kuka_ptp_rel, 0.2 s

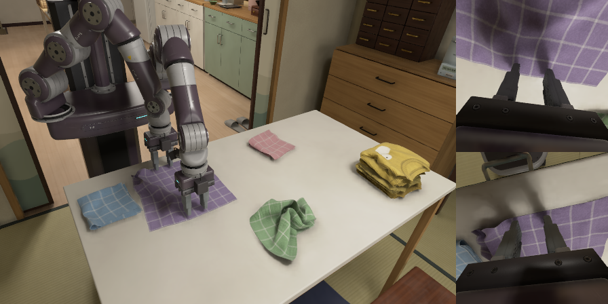R joints -46 44 -7 121 0 22 46, 315 74 805, -1 -1 -100, 0 100 -1, 39. L joints -13 65 -17 87 0 44 14, 553 73 807, 2 0 -100, -1 100 0, 41. Torso joints 627. Base. Camera 1127 -213 1420, -69 47 -56, 54 84 4

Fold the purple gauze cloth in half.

R: PTP_REL {A1 0.05, A2 0.88, A3 0.43, A4 -0.37, A5 0.00, A6 -0.94, A7 -0.05}
L: PTP_REL {A1 -0.11, A2 1.14, A3 0.31, A4 -1.02, A5 -0.23, A6 0.17, A7 0.28}
